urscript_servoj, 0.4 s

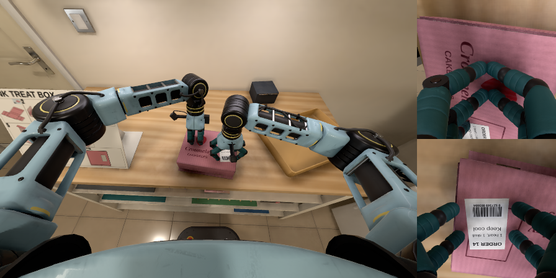R joints 65 31 -76 111 70 -98 -16, 403 -69 69, 0 0 -100, -3 100 0, 54, tips 19 -36 125, 19 34 125, -19 34 125, -19 -34 125. L joints 84 17 -94 77 -83 92 55, 461 48 72, -25 2 -97, 96 -8 -25, 0, tips 18 7 130, 19 -7 130, -19 -4 130, -19 9 130. Torso joints 727. Base. Head 0 54. Camera 127 0 557, 58 0 -82, 0 -100 0
servoj([1.1373, 0.5491, -1.3217, 1.9399, 1.2276, -1.7100, -0.2805]) # right
rq_move(132) # right
set_thumb([0.019, -0.036, 0.125]) # right
set_index([0.019, 0.034, 0.125]) # right
set_middle([-0.019, 0.034, 0.125]) # right
set_ring([-0.019, -0.034, 0.125]) # right
servoj([1.4645, 0.3021, -1.6382, 1.3423, -1.4405, 1.5975, 0.9590]) # left
rq_move(255) # left
set_thumb([0.018, 0.007, 0.130]) # left
set_index([0.019, -0.007, 0.130]) # left
set_middle([-0.019, -0.004, 0.130]) # left
set_ring([-0.019, 0.009, 0.130]) # left
set_torso([0.727])
set_base([0.000, 0.000, 0.0000])
set_head([0.0009, 0.9498])

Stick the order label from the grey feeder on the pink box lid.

servoj([1.1270, 0.5471, -1.3310, 1.9302, 1.2135, -1.6962, -0.2860]) # right
rq_move(147) # right
set_thumb([0.019, -0.031, 0.121]) # right
set_index([0.019, 0.029, 0.120]) # right
set_middle([-0.019, 0.029, 0.120]) # right
set_ring([-0.019, -0.029, 0.120]) # right
servoj([1.4579, 0.2980, -1.6421, 1.3343, -1.4446, 1.5919, 0.9547]) # left
set_thumb([0.018, -0.013, 0.119]) # left
set_index([0.019, 0.022, 0.111]) # left
set_middle([-0.019, 0.023, 0.111]) # left
set_ring([-0.019, -0.018, 0.113]) # left
set_base([0.000, 0.000, 0.0003])
